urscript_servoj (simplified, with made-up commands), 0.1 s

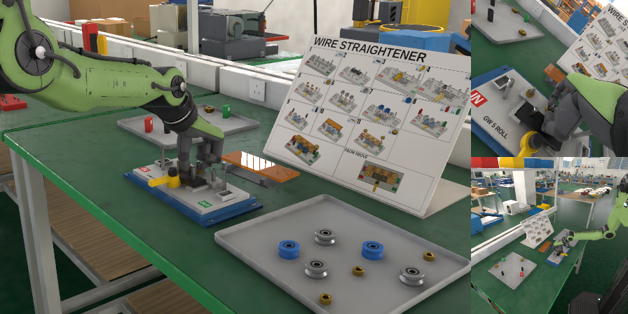R joints -3 8 80 -41 13, 460 -230 31, 0 0 -100, 99 -17 0, 4, tips 17 33 106, 20 59 109, 7 45 62, -10 44 55. Torso joints 911. Base. Camera -321 -765 423, 81 47 -35, 51 -86 1
servoj([-0.0483, 0.1354, 1.3955, -0.7081, 0.2209])
rq_move(245)
set_thumb([0.017, 0.033, 0.106])
set_index([0.020, 0.059, 0.109])
set_middle([0.007, 0.045, 0.062])
set_ring([-0.010, 0.044, 0.055])
set_torso([0.911])
set_base([0.000, 0.000, 0.0000])

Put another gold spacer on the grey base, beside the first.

servoj([-0.0527, 0.1366, 1.4042, -0.7142, 0.2219])
rq_move(250)
set_thumb([0.017, 0.032, 0.106])
set_index([0.020, 0.058, 0.109])
set_base([0.000, 0.000, 0.0004])
